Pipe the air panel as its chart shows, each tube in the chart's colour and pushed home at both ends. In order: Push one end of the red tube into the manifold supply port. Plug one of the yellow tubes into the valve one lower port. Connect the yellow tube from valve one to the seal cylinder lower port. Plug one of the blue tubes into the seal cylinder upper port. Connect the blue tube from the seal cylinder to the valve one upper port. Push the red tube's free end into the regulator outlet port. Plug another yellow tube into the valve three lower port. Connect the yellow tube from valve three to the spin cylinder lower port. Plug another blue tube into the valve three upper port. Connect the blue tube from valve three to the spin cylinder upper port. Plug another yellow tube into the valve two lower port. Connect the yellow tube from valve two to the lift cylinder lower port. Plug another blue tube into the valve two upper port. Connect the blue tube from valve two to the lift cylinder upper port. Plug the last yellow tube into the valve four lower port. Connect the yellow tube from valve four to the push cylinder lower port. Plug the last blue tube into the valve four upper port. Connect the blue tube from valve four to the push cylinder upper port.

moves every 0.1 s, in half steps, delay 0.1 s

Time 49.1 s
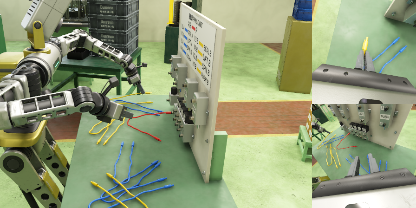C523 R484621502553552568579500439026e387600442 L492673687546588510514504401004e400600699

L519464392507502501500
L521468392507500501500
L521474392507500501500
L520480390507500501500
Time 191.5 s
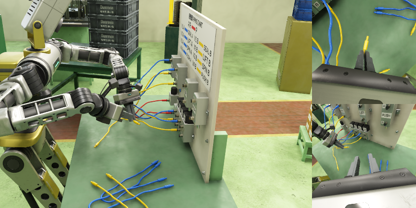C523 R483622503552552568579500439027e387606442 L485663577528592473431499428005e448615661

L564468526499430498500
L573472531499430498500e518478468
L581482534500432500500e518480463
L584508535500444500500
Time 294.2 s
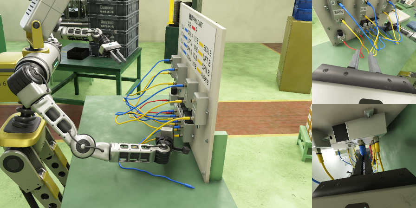C523 R526664564520499598503600500005e445652500 L464622662567551446437500423025e356593695

R500500500500502500500
R492500501500500500500
R492500501
hold
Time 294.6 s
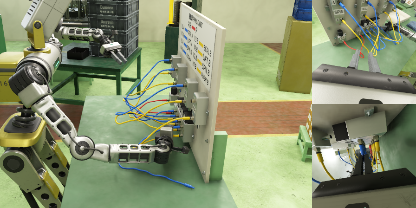C523 R525664564520499598503600500005e444653498 L465622662566552446437500423025e356593696

R500500500
R504500500500500500500
hold
hold
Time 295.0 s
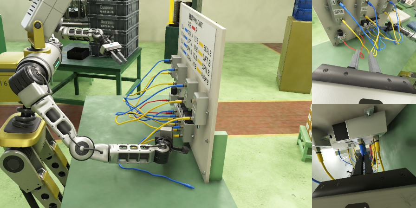C523 R525664564520499598503600500005e444653498 L465622662566552446437500423025e356593695

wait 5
R502500499500500500521
hold
R500500500
hold
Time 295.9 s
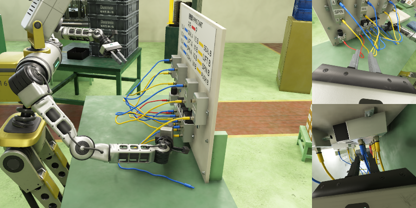C523 R526663563520499598503600500026e444653498 L465622662566552446437500423025e356593695

hold
R499500498
R496500482
R491500456
R500502432498502495500
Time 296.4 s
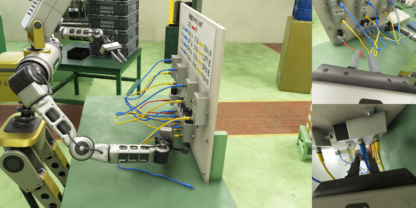C523 R525664562520499598503600500026e443653497 L465622662566552446437500423025e356593695

R523508415493506484500
R546510422487508475500
R563512445480510474500
R572516461475512474500
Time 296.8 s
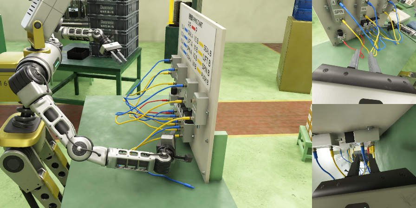C523 R529665546524502597513599494026e446649492 L465622662566552446437500423025e356593695

R570518460468514473500
R560522442455518472500
R543526426445520475500
R515524425449518484500
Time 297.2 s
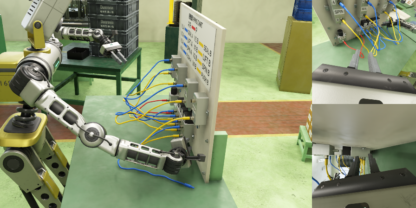C523 R544669535536520591531589468026e455638494 L465622662566552446437500423025e356593695

R490520434456516489500
R474516433456514491500e437518423
R457516420451514494500
R444514409446516496500
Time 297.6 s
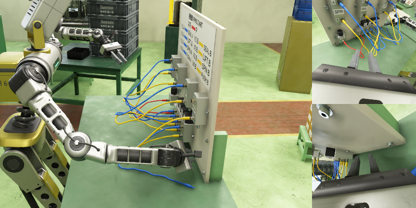C523 R543673520549547573533568434026e444642478 L465622662566552446437500423025e356593695

R437510405439516501500
R441506404435516507500
R460498406437518515500
R480490412442518522500
